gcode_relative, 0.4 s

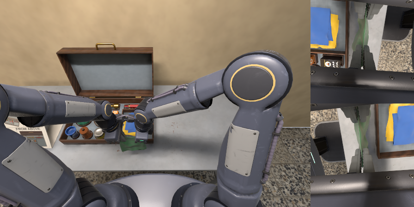R 321 74 195, 0 20 -98, 100 0 -1, 4. L 321 147 195, 0 -21 -98, -100 0 0, 4. Base. Head 0 52. Camera 47 1 800, 62 0 -78, 0 -100 0

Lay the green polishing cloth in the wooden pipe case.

T1 G91 G1 X25.6 Y5.2 Z-32.0 A0.4 B-0.3 C0.0 S0.0
T2 G91 G1 X24.2 Y3.9 Z-32.5 A0.0 B0.0 C0.0 S2.8
